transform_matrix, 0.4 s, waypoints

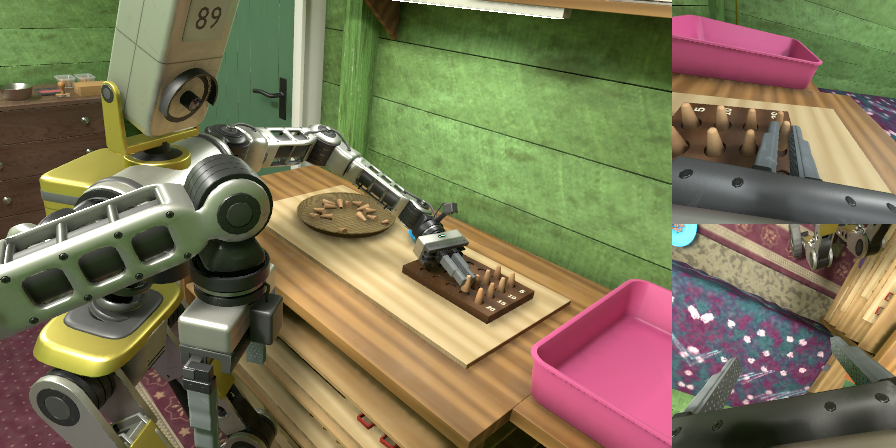R 318 -346 254, 0 0 -100, 0 100 0, 110. L 568 283 67, 62 -73 -29, -76 -65 0, 14. Base. Camera 487 -716 636, -18 88 -43, 97 23 6
right matrix: -1.000 0.000 0.000 0.318 0.000 1.000 0.000 -0.346 0.000 0.000 -1.000 0.254; gripper: 0.110
left matrix: 0.190 -0.760 0.621 0.568 -0.218 -0.650 -0.728 0.283 0.957 0.003 -0.289 0.067; gripper: 0.014
base: 0.000 0.000 0.000

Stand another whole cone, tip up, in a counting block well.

right matrix: -1.000 0.000 0.000 0.319 0.000 1.000 0.000 -0.346 0.000 0.000 -1.000 0.253
left matrix: 0.190 -0.760 0.622 0.568 -0.218 -0.650 -0.728 0.283 0.957 0.002 -0.289 0.059; gripper: 0.004
